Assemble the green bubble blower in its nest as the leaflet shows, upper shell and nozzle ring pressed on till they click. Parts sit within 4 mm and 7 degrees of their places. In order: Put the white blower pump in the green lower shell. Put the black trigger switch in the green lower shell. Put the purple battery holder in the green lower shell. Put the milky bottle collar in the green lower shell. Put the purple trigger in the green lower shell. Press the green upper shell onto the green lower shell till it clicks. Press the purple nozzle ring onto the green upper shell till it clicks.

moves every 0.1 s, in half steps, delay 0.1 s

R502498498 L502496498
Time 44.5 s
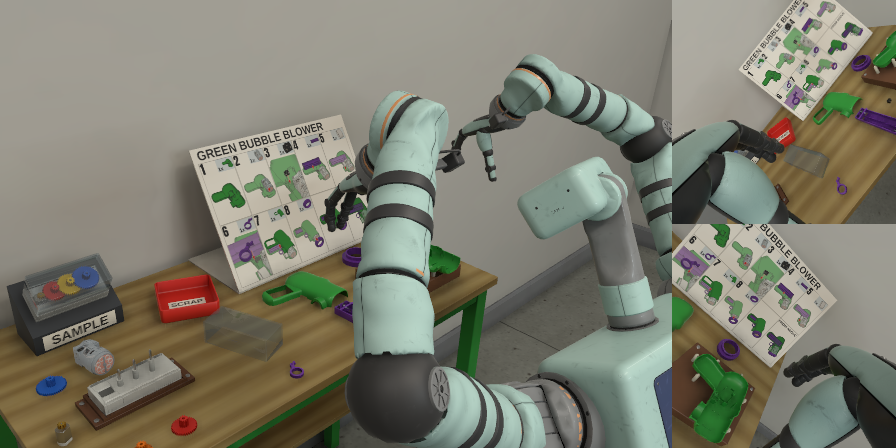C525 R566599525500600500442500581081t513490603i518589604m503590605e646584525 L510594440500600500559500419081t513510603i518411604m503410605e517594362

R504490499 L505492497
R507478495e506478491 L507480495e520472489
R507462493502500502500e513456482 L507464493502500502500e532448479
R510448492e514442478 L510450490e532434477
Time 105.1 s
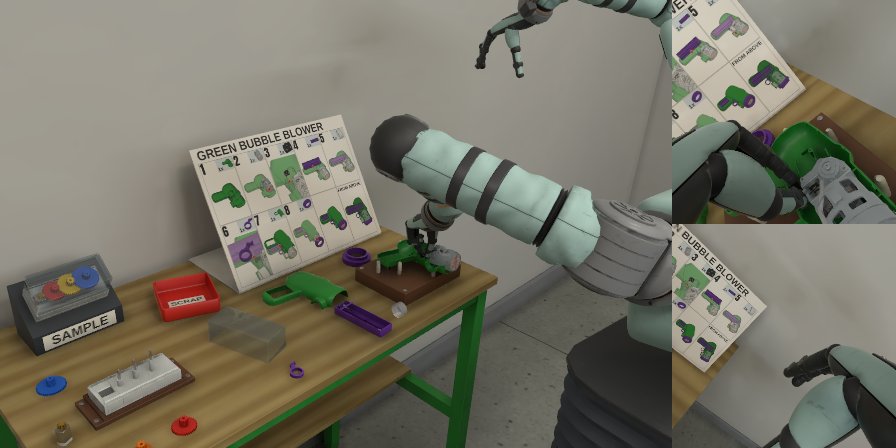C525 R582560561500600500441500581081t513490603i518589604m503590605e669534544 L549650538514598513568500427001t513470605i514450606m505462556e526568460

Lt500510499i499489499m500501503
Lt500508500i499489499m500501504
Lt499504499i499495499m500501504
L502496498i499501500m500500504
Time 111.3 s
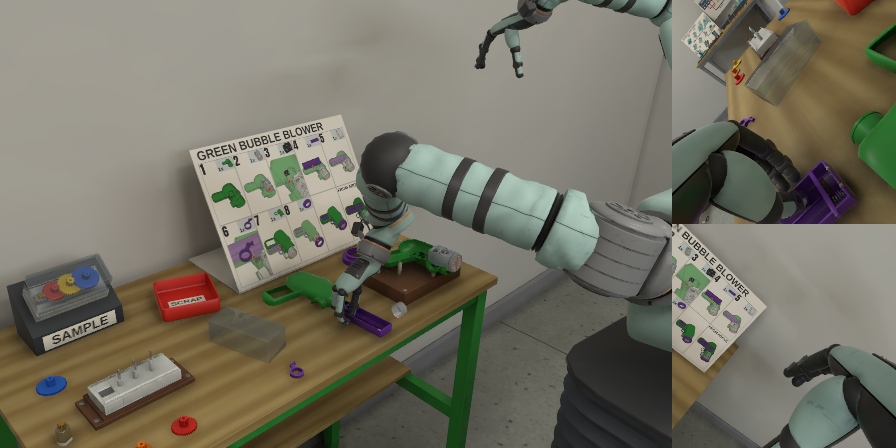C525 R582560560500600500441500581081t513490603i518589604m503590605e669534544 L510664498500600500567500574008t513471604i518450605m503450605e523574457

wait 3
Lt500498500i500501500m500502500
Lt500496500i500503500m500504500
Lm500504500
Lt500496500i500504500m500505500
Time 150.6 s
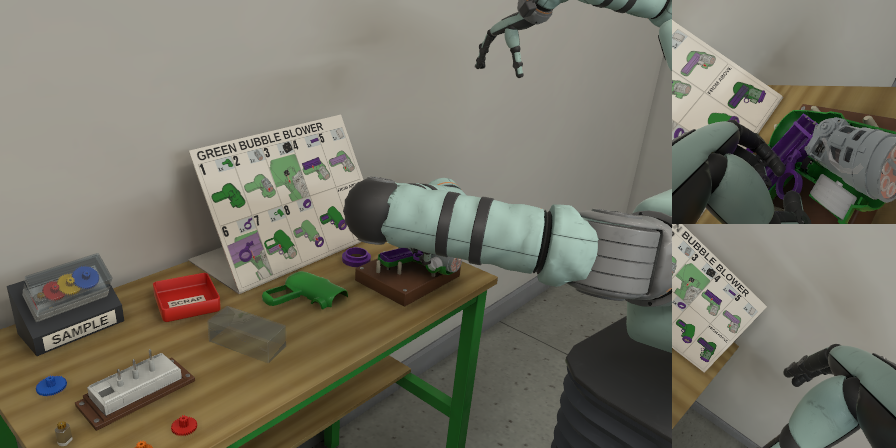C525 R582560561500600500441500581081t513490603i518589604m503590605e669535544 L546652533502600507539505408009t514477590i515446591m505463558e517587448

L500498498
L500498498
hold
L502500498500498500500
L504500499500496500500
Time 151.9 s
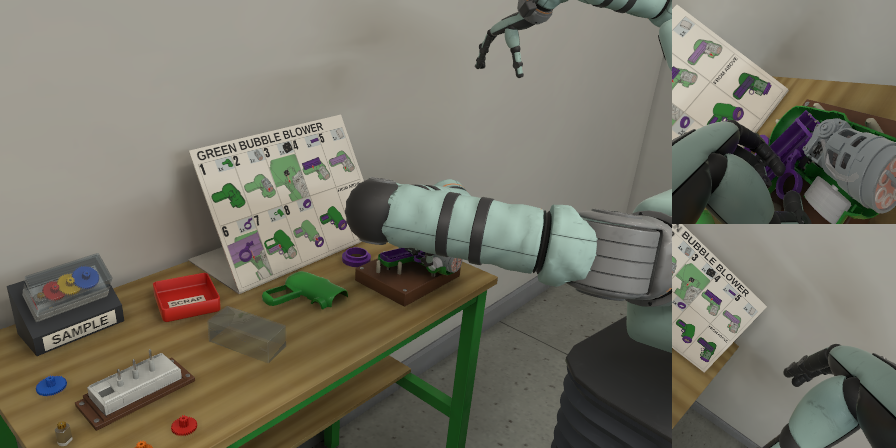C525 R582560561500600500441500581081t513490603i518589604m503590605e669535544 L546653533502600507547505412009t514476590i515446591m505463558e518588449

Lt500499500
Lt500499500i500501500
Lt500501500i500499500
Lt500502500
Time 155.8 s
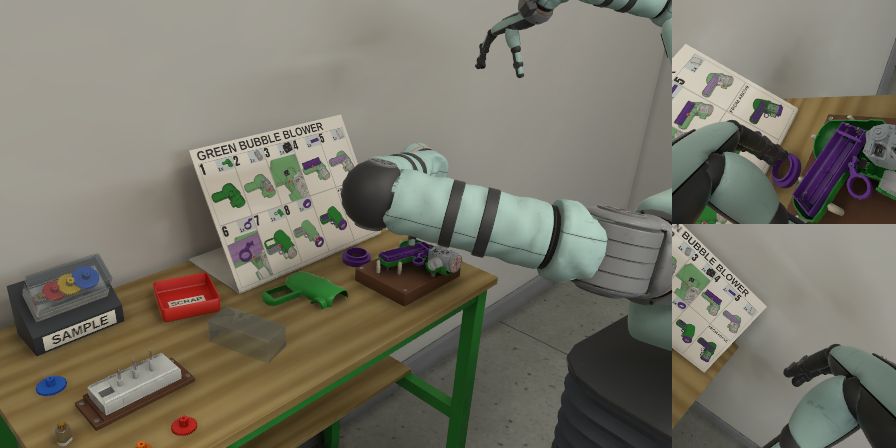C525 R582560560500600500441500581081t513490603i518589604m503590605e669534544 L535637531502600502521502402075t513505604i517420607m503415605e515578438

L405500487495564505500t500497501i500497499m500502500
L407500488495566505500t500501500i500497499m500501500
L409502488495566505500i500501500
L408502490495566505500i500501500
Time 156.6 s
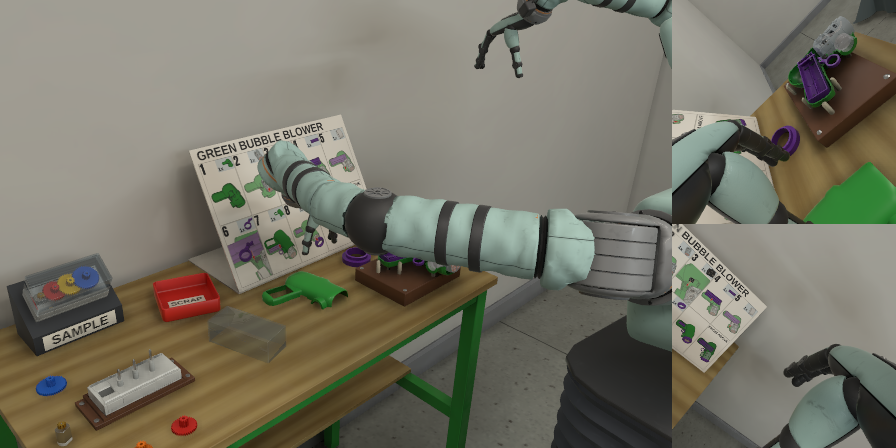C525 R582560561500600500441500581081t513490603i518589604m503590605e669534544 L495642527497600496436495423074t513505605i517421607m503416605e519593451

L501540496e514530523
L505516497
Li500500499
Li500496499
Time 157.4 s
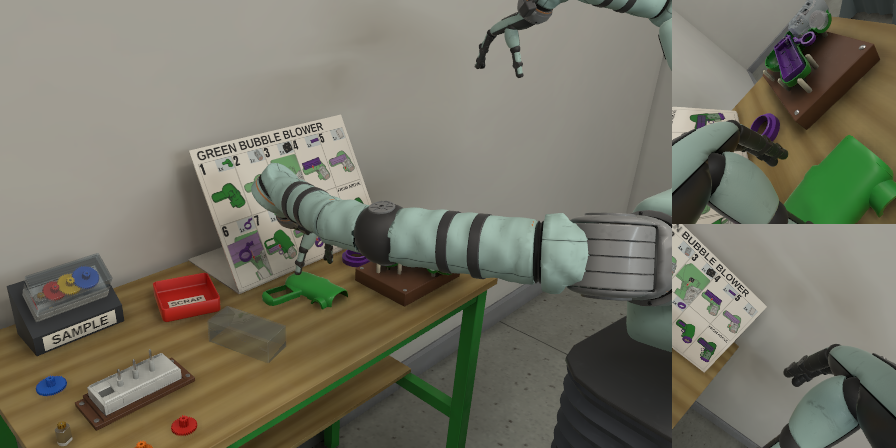C525 R582560561500600500441500581081t513490603i518589604m503590605e669534544 L493652526496600495432493427075t513505605i517418607m503416605e522600456

Li500498499
Li500500499
Li500496499
hold
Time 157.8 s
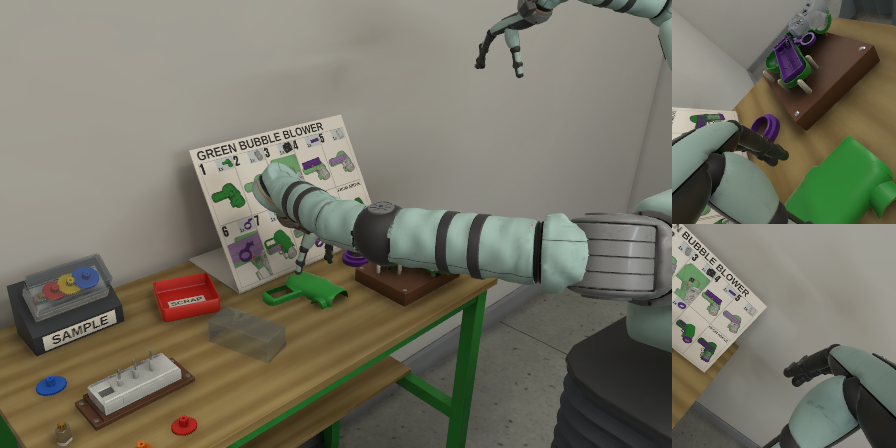C525 R582560560500600500441500581081t513490603i518589604m503590605e669534544 L494652526495600495432493427074t513505605i517421607m503416605e521600455

hold
L512508492500498500500i500500499
L519524485i500500499
L515530484500498502500i500500499
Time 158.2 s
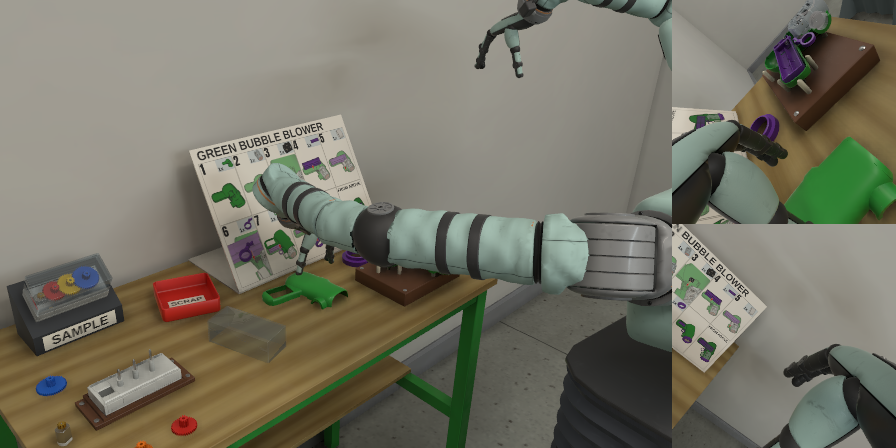C525 R582560561500600500441500581081t513490603i518589604m503590605e669534544 L494653526496600495433493426075t513505605i517419607m503416605e521600454

L510528492i501496498
L505528495
L504526499
L504520499
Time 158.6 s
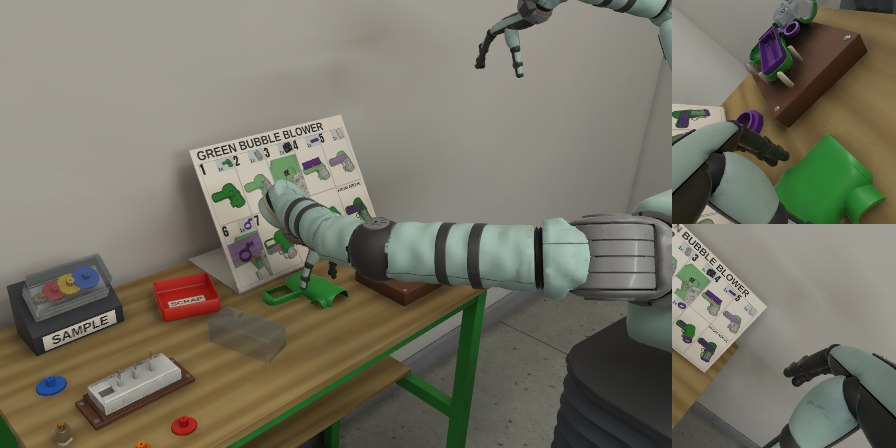C525 R582560560500600500441500581081t513490603i518589604m503590605e669534544 L496660524495600495433493426074t513505605i518421607m503416605e520604451

L504514499
L502506498i500500499
Li500496498
hold
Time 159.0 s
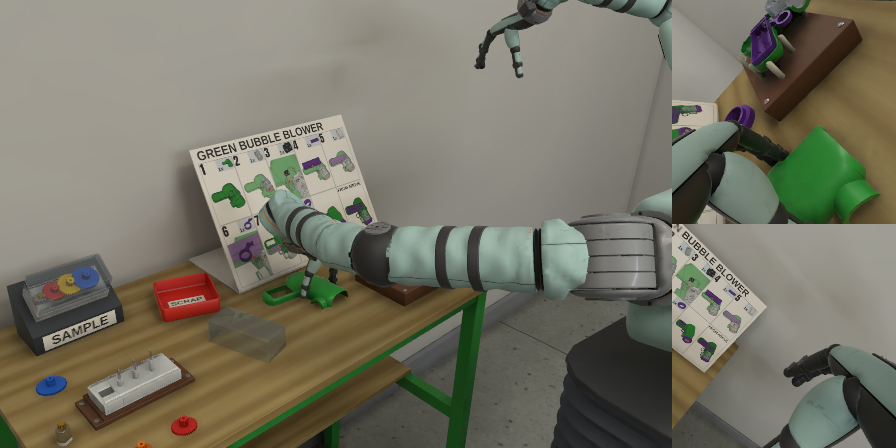C525 R582560560500600500441500581081t513490603i518589604m503590605e669534544 L496664524495600495433493426074t513505605i518421607m504416605e521606452

Li500494498
Lt500499500i500492498m500502500
Lt500495500i500497498m500505500
L505498497
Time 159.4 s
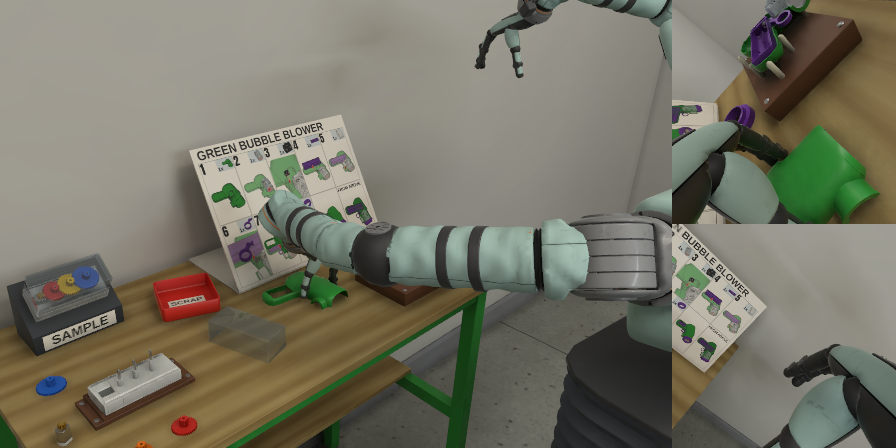C525 R582560561500600500441500581081t513490603i518589604m503590605e669534544 L496664524495600495433493426075t513504605i518417606m504416605e521606452

Lt500496500i500502499m500505500
Lt500496500i500504500m500505500
Lt500496500i500505500m500505500
L502496498t500496500i500506500m500505500
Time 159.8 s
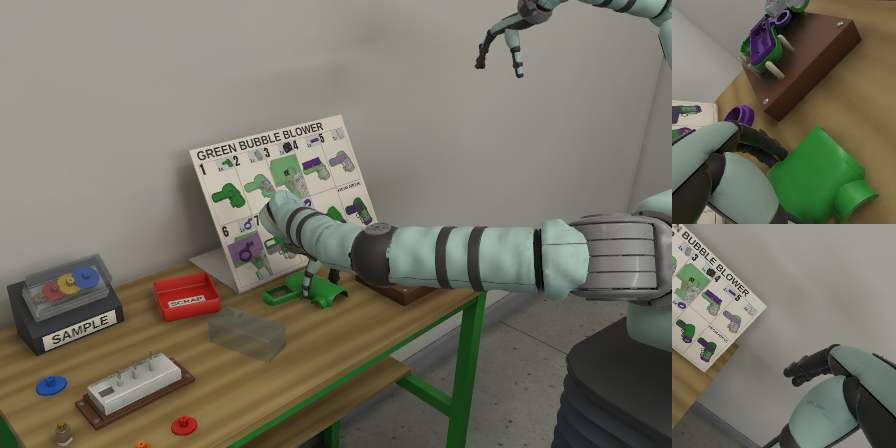C525 R582560560500600500441500581081t513490603i518589604m503590605e669534544 L496664524495600495433493426065t513498605i518420605m503422605e521606451

Lt500496500i500505500m500505500
Lt500501500i500505500m500500501
Li500505500
Li500505500m500499500
Lt500494500i500502500m500502500
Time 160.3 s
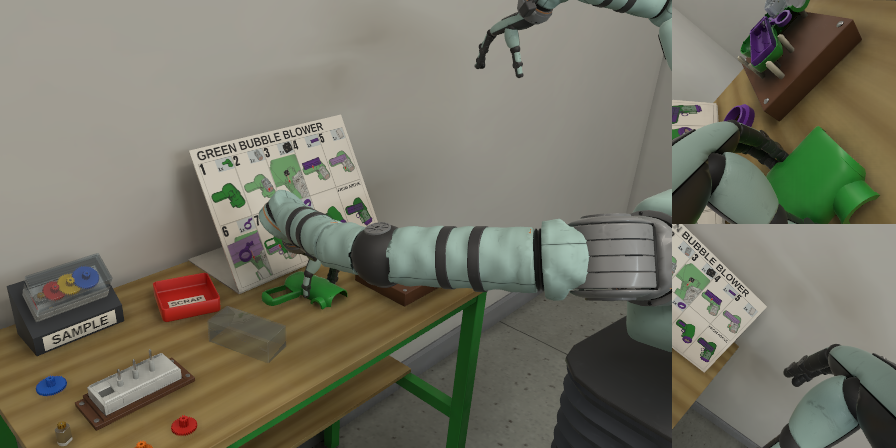C525 R582560560500600500441500581081t513490603i518589604m503590605e669534544 L496664524495600495433493426060t513498605i518427605m503424605e521606452

Lt500484500i500506500m500505499
Lt501477498i500511499m500508499
Li500512499
Lt501479498i499514499m500510499
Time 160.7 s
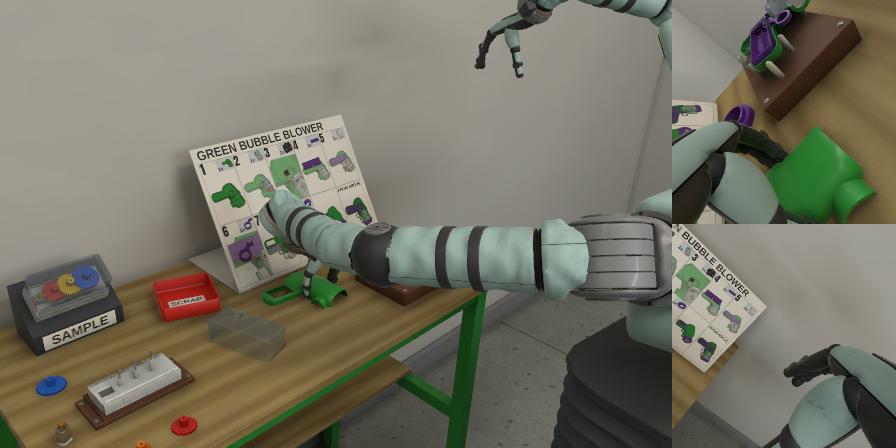C525 R582560561500600500441500581081t513490603i518589604m503590605e669534544 L496664524495600495433493426055t513494605i518429605m503425605e521606452

hold
hold
L504488499i500513499
L504476499
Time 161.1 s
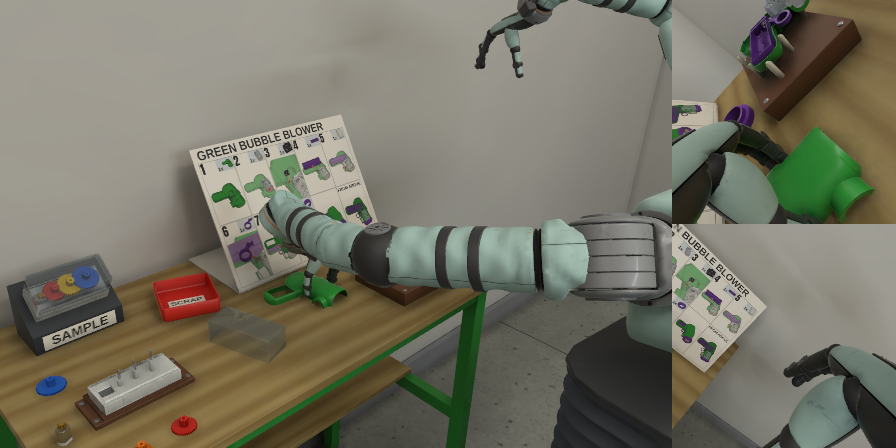C525 R582560561500600500441500581081t513490603i518589604m503590605e669534544 L496664524495600495433493426052t513493605i517430605m503427605e521606452

L503462496
L503448496
L504428499
L508410499
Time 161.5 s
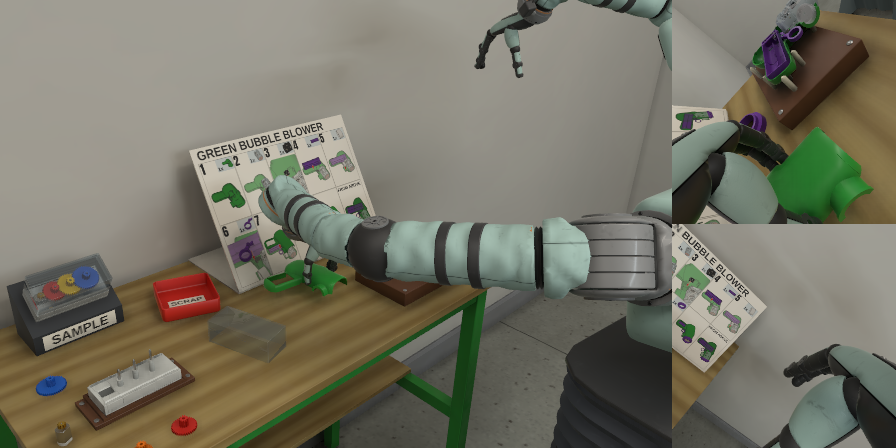C525 R582560560500600500441500581081t513490603i518589604m503590605e669534544 L496655524495600495433492426051t513493605i518431605m503427605e519603450

L530412505500502498500e493456495
L553428511500504500500
L576458517500504500500
L592484522500506500500
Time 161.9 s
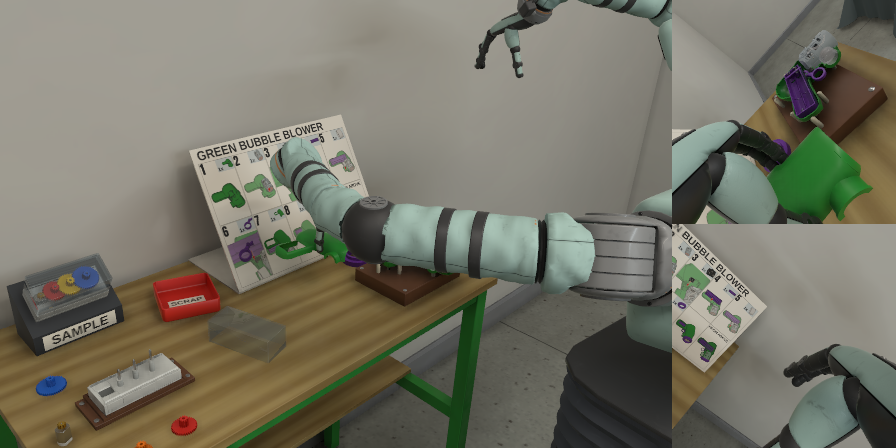C525 R582560560500600500441500581081t513490603i518589604m503590605e669534544 L503639526494600495432492427050t513492605i518431605m503428605e517594447

L599496525500508498500
L601498526500508498500
L603498526500506498500
L601496526500506500500
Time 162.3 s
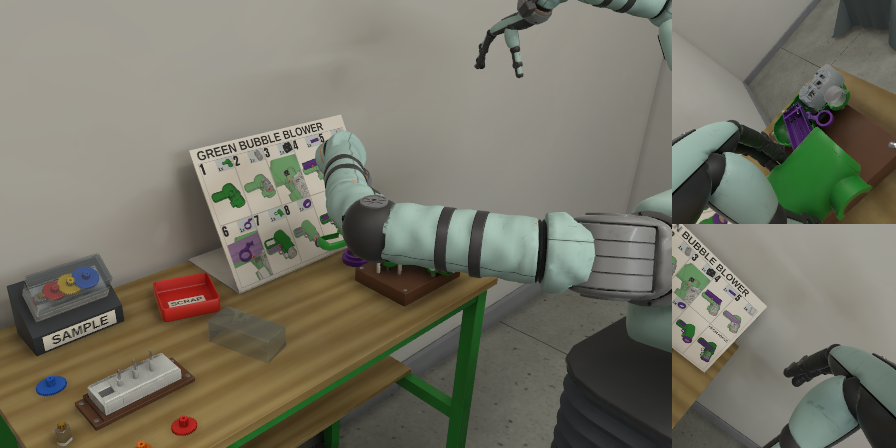C525 R582560561500600500441500581081t513490603i518589604m503590605e669534544 L525638532494600495428492431050t513492605i518431605m503428605e517594447

L599496525500508500500e514496535
L599498525500508498500e517496540
L594500522500506498500
L582504518500504500500
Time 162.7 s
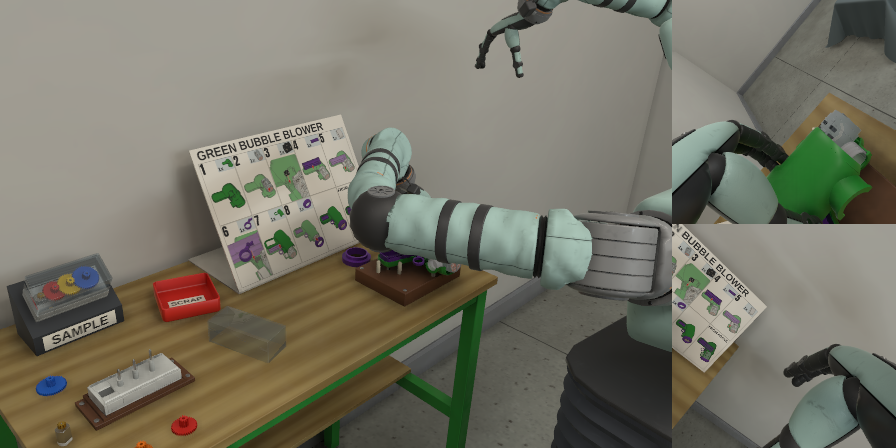C525 R582560561500600500441500581081t513490603i518589604m503590605e669534544 L546638538494600495425492434050t513492605i518431605m503428605e520593453

L551518511500504500500
L522530504
L506522499
L500504498
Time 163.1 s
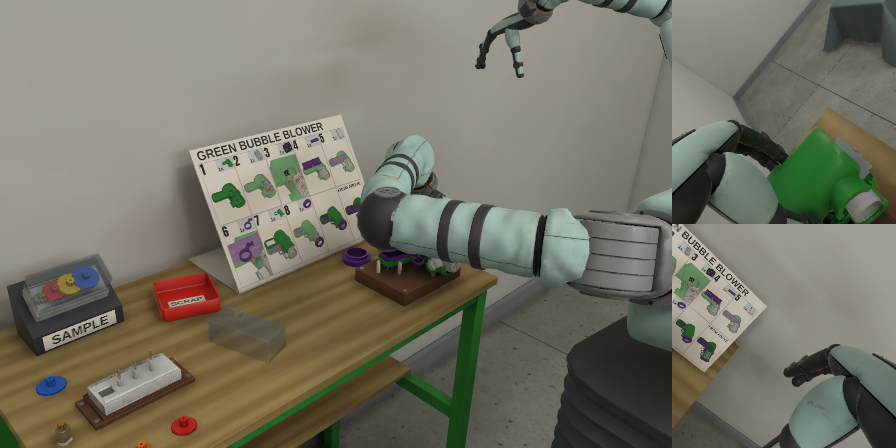C525 R582560561500600500441500581081t513490603i518589604m503590605e669534544 L555643540494600495424492436050t513492605i518431605m503428605e522595458

hold
hold
hold
hold
L500498498
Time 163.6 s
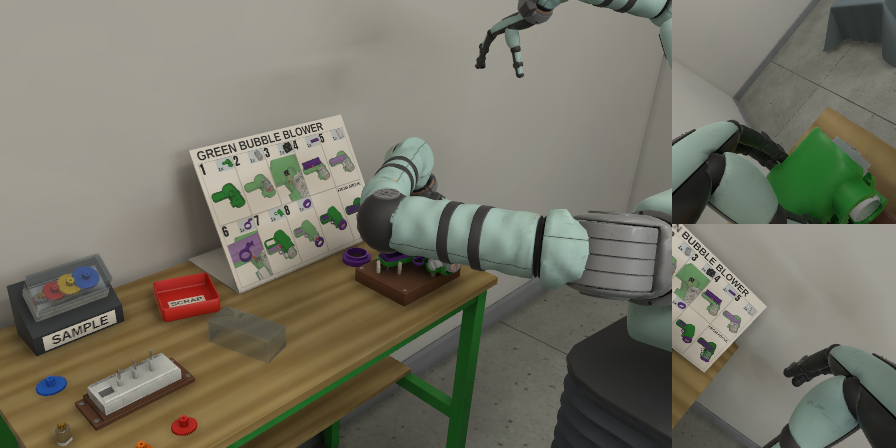C525 R582560561500600500441500581081t513490603i518589604m503590605e669534544 L555644540494600495424492436053t513494605i518430605m503427605e522596458

L498498498
hold
hold
hold
L504506501502498500500
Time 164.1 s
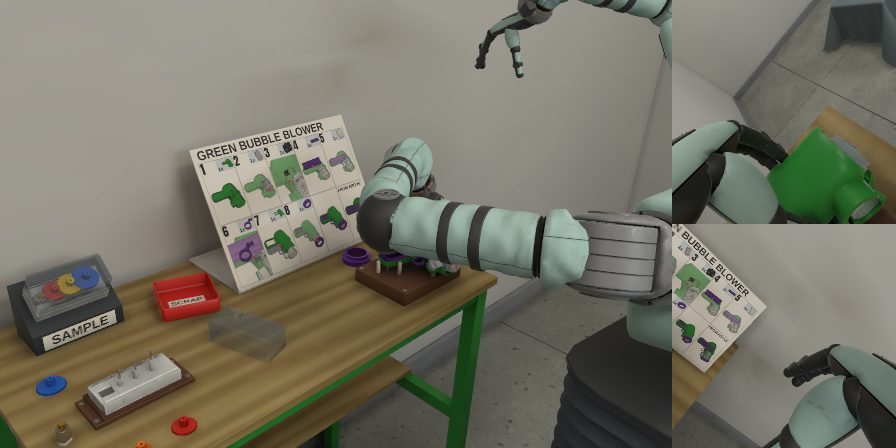C525 R582560561500600500441500581081t513490603i518589604m503590605e669534544 L555644540494600495424492436055t513495605i518430605m503426605e522596458

L506514501504498503500
L504516499504498503500
L504512499
L502508498
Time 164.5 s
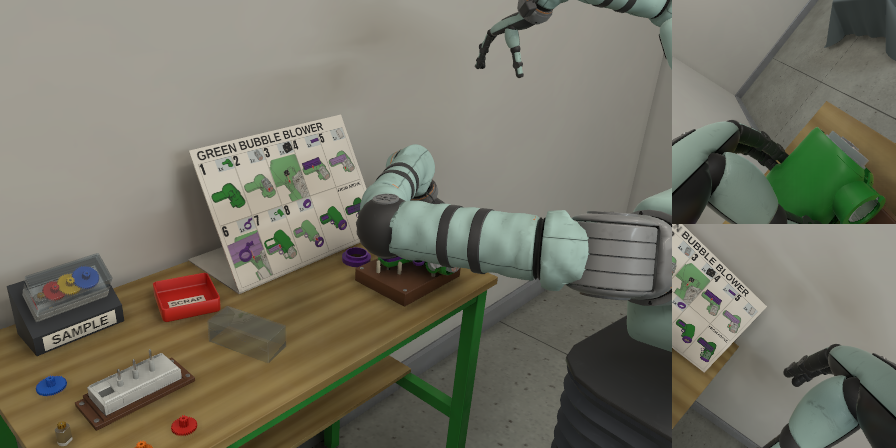C525 R582560561500600500441500581081t513490603i518589604m503590605e669534544 L555647540493600497425493435055t513496605i518430605m503426605e522598458

L502506498
L502504498
L502502498
L500502498
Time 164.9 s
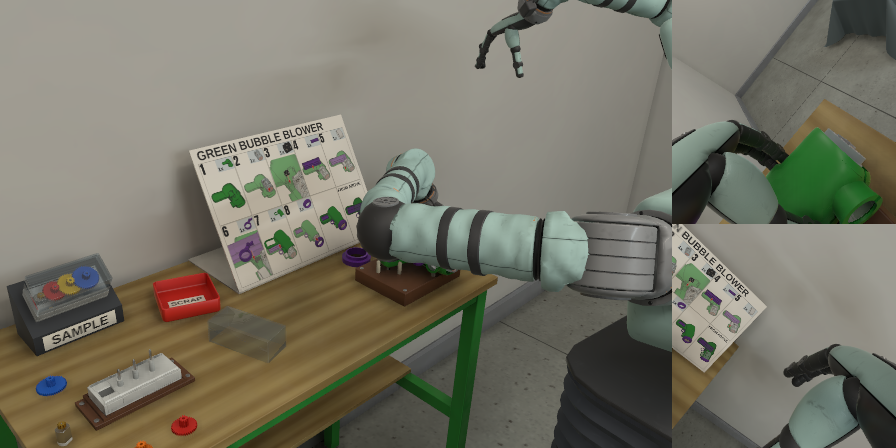C525 R582560561500600500441500581081t513490603i518589604m503590605e669534544 L555649540493600497425493435055t513496605i518430605m503426605e522599458

hold
hold
L500504498t501467494i499518497m501512498
L500508498t502464492i499520496m501513498
L500510498t502463492i499521496
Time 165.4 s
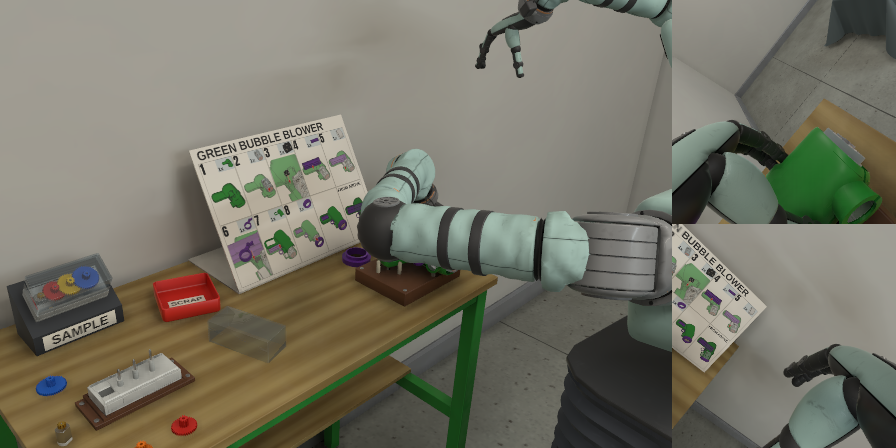C525 R582560560500600500441500581081t513490603i518589604m503590605e669534544 L555649540493600497425493435055t513495605i518430605m503426605e522599458

L500514498
L500516500500500500500
L500520500
L500522498
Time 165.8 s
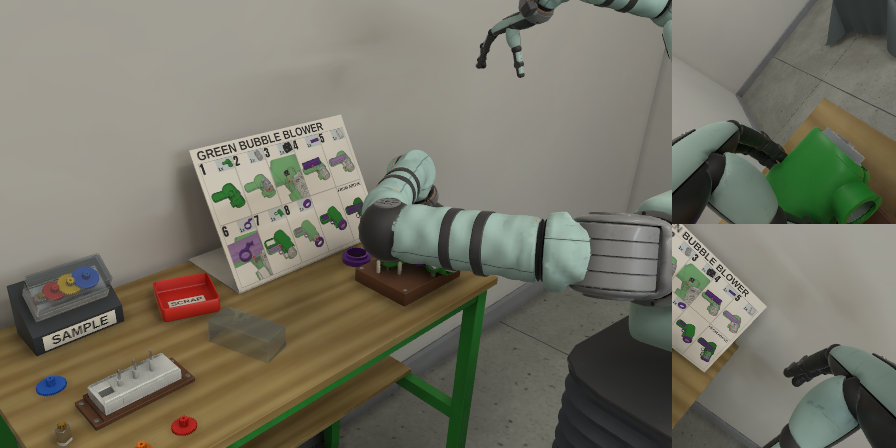C525 R583560560500600500441500581081t513490603i518589604m503590605e669534544 L555649541493600498425493434055t513496604i518431605m503426605e523599458

L500524498
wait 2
L498518498t502465494i500519497m500511499
L498512498t502468495i500517498m500510499
L498506498t502470496i500516498m500509499
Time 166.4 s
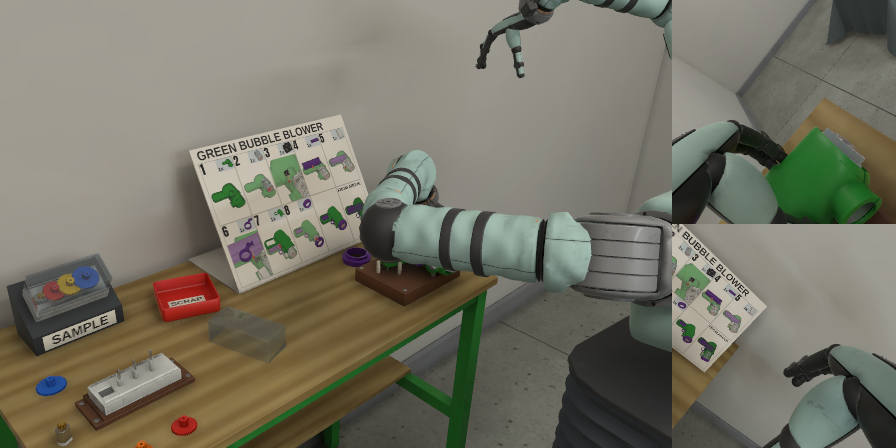C525 R583560560500600500441500581081t513490603i518589604m503590605e669535544 L556649541492600498425493434055t513496604i518431605m503427605e523600458

L500502498t502472496i499515498
L500496498t501473497i499514498m501508499
L500490498t501474497
L500486498t501475498i500513499
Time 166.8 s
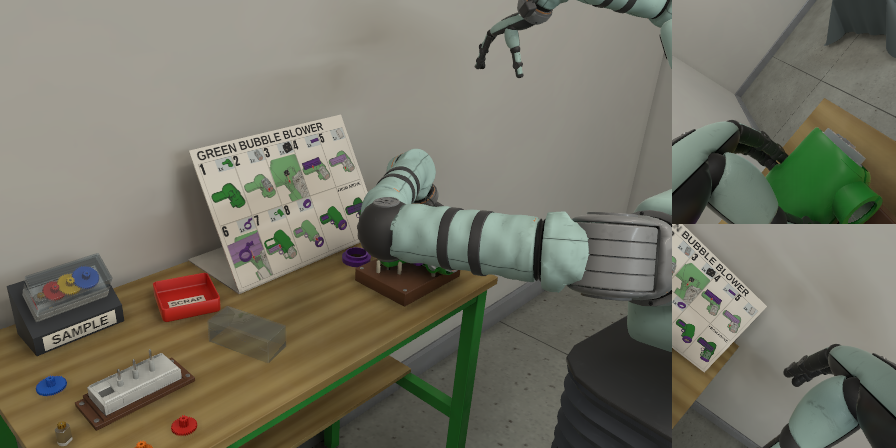C525 R582560561500600500441500581081t513490603i518589604m503590605e669535544 L555649541493600497425492435055t513496604i518431605m503426605e523599458

L503484496t501476498
L503488496
hold
Lt500477498
